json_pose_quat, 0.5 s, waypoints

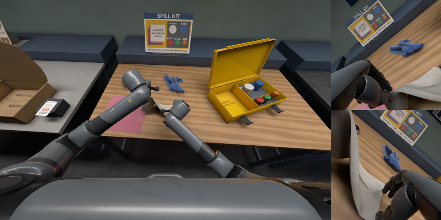R 524 -67 60, 2 -1 -100, 99 -12 2, 42, tips 17 18 124, 26 77 125, 6 76 124, -13 40 66. L 564 102 178, 0 0 -100, -100 5 0, 0, tips 17 -37 124, 24 -52 125, 6 -51 125, -14 -43 56. Base. Head 0 55. Camera 122 0 660, 57 0 -82, 0 -100 0
{"right": {"position": [0.524, -0.067, 0.060], "rotation": [0.011, 0.750, 0.662, 0.006], "gripper": 0.042, "thumb": [0.017, 0.018, 0.124], "index": [0.026, 0.077, 0.125], "middle": [0.006, 0.076, 0.124], "ring": [-0.013, 0.040, 0.066]}, "left": {"position": [0.564, 0.102, 0.178], "rotation": [0.001, 0.690, -0.724, -0.002], "gripper": 0.000, "thumb": [0.017, -0.037, 0.124], "index": [0.024, -0.052, 0.125], "middle": [0.006, -0.051, 0.125], "ring": [-0.014, -0.043, 0.056]}, "base": [0.000, 0.000, 0.000], "head": [0.001, 0.961]}

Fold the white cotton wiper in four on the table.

{"right": {"position": [0.523, -0.058, 0.027], "rotation": [0.010, 0.727, 0.686, 0.007], "gripper": 0.045, "thumb": [0.017, 0.016, 0.124], "index": [0.026, 0.078, 0.125], "middle": [0.006, 0.077, 0.124], "ring": [-0.013, 0.040, 0.067]}, "left": {"thumb": [0.019, -0.057, 0.118], "index": [0.023, -0.043, 0.121], "middle": [0.006, -0.043, 0.120], "ring": [-0.013, -0.043, 0.056]}}
